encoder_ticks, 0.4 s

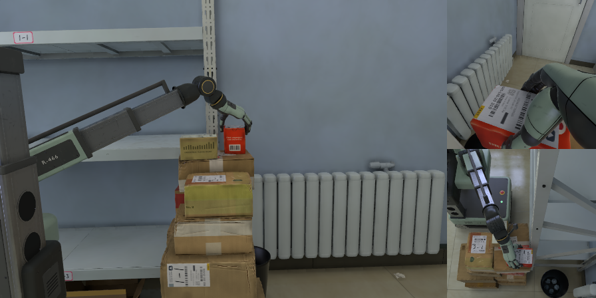R joints 67 112 149 148 8 -67 33, 412 -707 925, 50 -1 -87, -1 -100 0, 79, tips 15 -3 124, 21 91 126, 4 91 125, -13 90 122. Torso joints 320. Camera -884 -644 1055, 99 -1 -16, -2 -100 -3
2813,3325,149,148,2139,1291,2427,79,15,-3,124,21,91,126,4,91,125,-13,90,122,320

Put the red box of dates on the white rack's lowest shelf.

2813,3333,150,150,2139,1283,2428,61,17,44,118,20,69,125,4,80,124,-13,86,122,320
